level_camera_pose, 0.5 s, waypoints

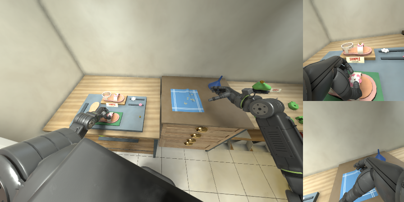R 313 384 361, -75 55 37, 46 5 88, 81, tips 13 -10 103, 18 89 104, 3 90 105, -11 90 102, -24 88 86. L -281 585 357, 41 89 21, 47 -1 -88, 14, tips 14 -20 91, 14 -58 92, 5 -36 62, -8 -33 55, -18 -33 50. Base. Camera 665, 0 78 63, 100 0 0
R578596340425555537546505588081t500500500i500500500m500500500r500500500l500500500 L430646339541589521547499412014t500500500i500500500m500500500r500500500l500500500 B500500500

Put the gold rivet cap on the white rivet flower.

L430641339540589520545500411015t500501500l499500499
